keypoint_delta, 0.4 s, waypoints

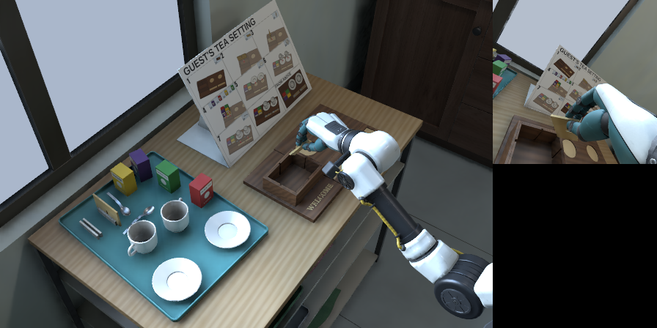R 125 889 911, -34 85 41, -51 -53 68, 0, tips 15 40 124, 24 53 126, 6 55 126, -10 43 56, -22 42 51. Base. Camera 1061, -1 72 69, 100 1 0

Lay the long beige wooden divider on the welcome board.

R458529455565481556548490539t502510497i498494498m500496499r500500500l501499501 B500500500
